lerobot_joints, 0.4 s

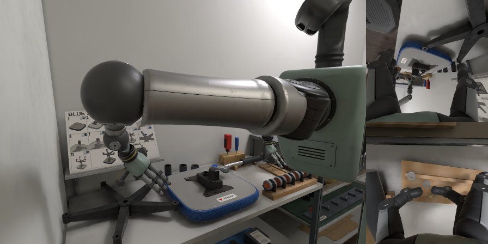R joints 87 67 -124 64 -60 6 -76, 435 -661 39, -8 -14 -99, -97 22 5, 16, tips 0 -18 129, 23 99 132, 0 16 131, -23 102 129. L joints 110 67 -122 102 -51 29 -42, 523 289 223, 7 -54 -84, 99 13 0, 126, tips 0 76 145, 23 -74 147, 0 -74 147, -23 -74 147. Torso joints 626. Base. Camera -57 690 568, 69 -70 -17, -71 -70 -2
{"right_j1.pos": 86.9, "right_j2.pos": 67.3, "right_j3.pos": -124.5, "right_j4.pos": 64.2, "right_j5.pos": -59.9, "right_j6.pos": 6.2, "right_j7.pos": -76.4, "right_grip.pos": 13, "right_thumb_x.pos": 0.0, "right_thumb_y.pos": -17.8, "right_thumb_z.pos": 128.8, "right_index_x.pos": 23.0, "right_index_y.pos": 99.4, "right_index_z.pos": 132.0, "right_middle_x.pos": 0.0, "right_middle_y.pos": 16.1, "right_middle_z.pos": 130.9, "right_ring_x.pos": -23.0, "right_ring_y.pos": 102.3, "right_ring_z.pos": 129.3, "left_j1.pos": 109.8, "left_j2.pos": 67.0, "left_j3.pos": -121.9, "left_j4.pos": 101.6, "left_j5.pos": -51.3, "left_j6.pos": 28.9, "left_j7.pos": -42.1, "left_grip.pos": 100, "left_thumb_x.pos": 0.0, "left_thumb_y.pos": 75.7, "left_thumb_z.pos": 144.9, "left_index_x.pos": 23.0, "left_index_y.pos": -74.0, "left_index_z.pos": 146.6, "left_middle_x.pos": 0.0, "left_middle_y.pos": -74.0, "left_middle_z.pos": 146.6, "left_ring_x.pos": -23.0, "left_ring_y.pos": -74.0, "left_ring_z.pos": 146.6, "t1.pos": 625.7, "forward.pos": 0.0, "left.pos": 0.0, "turn_left.pos": 0.0}

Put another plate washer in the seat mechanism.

{"right_j1.pos": 85.6, "right_j2.pos": 66.8, "right_j3.pos": -124.4, "right_j4.pos": 63.6, "right_j5.pos": -58.9, "right_j6.pos": 6.5, "right_j7.pos": -76.2, "right_grip.pos": 13, "right_thumb_x.pos": 0.0, "right_thumb_y.pos": -17.6, "right_thumb_z.pos": 128.9, "right_index_x.pos": 23.0, "right_index_y.pos": 103.9, "right_index_z.pos": 127.7, "right_middle_x.pos": 0.0, "right_middle_y.pos": 15.3, "right_middle_z.pos": 130.7, "right_ring_x.pos": -23.0, "right_ring_y.pos": 102.2, "right_ring_z.pos": 129.3, "left_j1.pos": 109.8, "left_j2.pos": 67.0, "left_j3.pos": -121.9, "left_j4.pos": 101.5, "left_j5.pos": -51.3, "left_j6.pos": 28.9, "left_j7.pos": -42.1, "left_grip.pos": 100, "left_thumb_x.pos": 0.0, "left_thumb_y.pos": 75.7, "left_thumb_z.pos": 144.9, "left_index_x.pos": 23.0, "left_index_y.pos": -74.0, "left_index_z.pos": 146.6, "left_middle_x.pos": 0.0, "left_middle_y.pos": -74.0, "left_middle_z.pos": 146.6, "left_ring_x.pos": -23.0, "left_ring_y.pos": -74.0, "left_ring_z.pos": 146.6, "t1.pos": 625.7, "forward.pos": 0.1, "left.pos": 0.0, "turn_left.pos": 0.0}
